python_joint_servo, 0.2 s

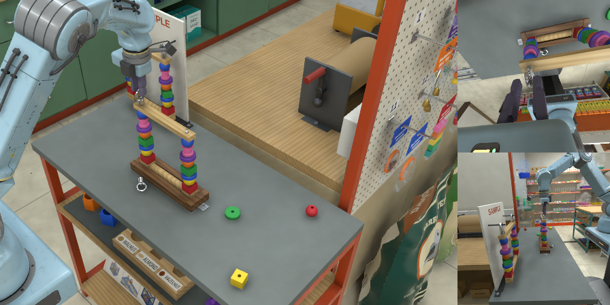R joints 17 32 42 96 -44 71 -170, 560 98 277, 1 0 -100, 4 -100 0, 20. Torso joints 577. Camera -66 -765 963, 57 51 -65, 68 -73 2
arm.servo_j([0.304, 0.560, 0.730, 1.683, -0.765, 1.242, -2.965])
arm.gripper.move(0.020)
torso.move(0.577)

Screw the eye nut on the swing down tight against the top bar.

arm.servo_j([0.288, 0.571, 0.725, 1.688, -0.768, 1.225, -2.941])
arm.gripper.move(0.000)
